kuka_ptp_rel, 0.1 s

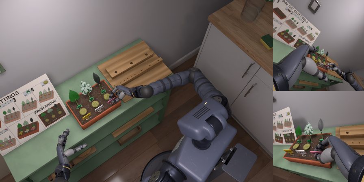R joints 53 37 -67 113 18 -54 117, 581 -14 92, 27 75 -60, 94 -33 0, 2, tips 15 36 124, 24 53 125, 7 54 125, -10 42 56, -22 42 51. L joints 27 26 29 102 87 -93 44, 516 303 254, 1 -98 -19, -100 -2 6, 96, tips 15 12 123, 21 -106 124, 4 -106 125, -13 -107 122, -28 -104 102. Torso joints 617. Base. Camera 56 451 1480, 29 -38 -88, -78 -63 2

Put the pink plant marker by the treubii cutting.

R: GRIP(10.4)
R: SET_thumb({thumb_x 0.0, thumb_y -2.2, thumb_z 0.0})
R: SET_index({index_x -0.1, index_y 3.9, index_z -0.1})
R: SET_middle({middle_x 0.0, middle_y 3.2, middle_z 0.0})
R: SET_ring({ring_x 0.0, ring_y -0.1, ring_z 1.6})
